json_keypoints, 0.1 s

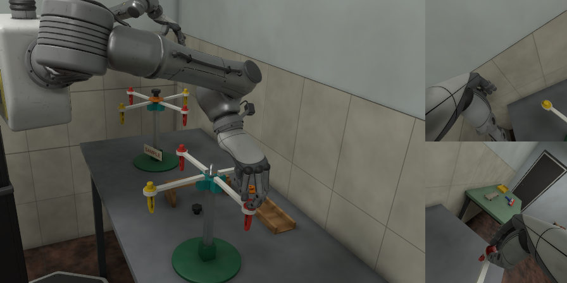R 303 -675 284, 0 -5 -100, -8 -100 5, 14, tips 16 36 134, 26 67 136, 7 65 135, -12 46 61. L 659 230 432, 0 0 -100, -100 0 0, 104, tips 9 10 133, 25 -112 135, 7 -113 135, -11 -113 131. Base. Camera -200 -1175 705, 57 72 -39, 80 -60 5
{"right": {"points": [303.4, -669.7, 403.7, 304.8, -658.2, 283.1, 302.0, -692.3, 284.6], "thumb": [16.1, 35.7, 134.3], "index": [25.7, 67.4, 135.9], "middle": [6.7, 64.8, 135.4], "ring": [-11.5, 46.4, 60.9]}, "left": {"points": [658.8, 229.5, 551.9, 596.7, 229.6, 432.1, 720.4, 229.6, 431.8], "thumb": [8.8, 9.9, 133.1], "index": [24.9, -112.5, 134.8], "middle": [6.5, -112.6, 135.3], "ring": [-11.4, -113.2, 131.3]}, "base": [0.0, 0.0, 0.000]}

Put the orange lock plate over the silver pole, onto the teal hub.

{"right": {"points": [303.4, -669.6, 403.9, 305.2, -653.6, 283.0, 301.7, -696.7, 285.0], "thumb": [15.4, 30.8, 134.2], "index": [25.6, 70.7, 135.9], "middle": [6.7, 70.5, 135.4], "ring": [-10.5, 43.4, 67.9]}, "left": {"points": [658.7, 229.7, 552.1, 596.6, 229.7, 432.2, 720.3, 229.7, 431.9]}, "base": [0.0, -0.2, 0.000]}
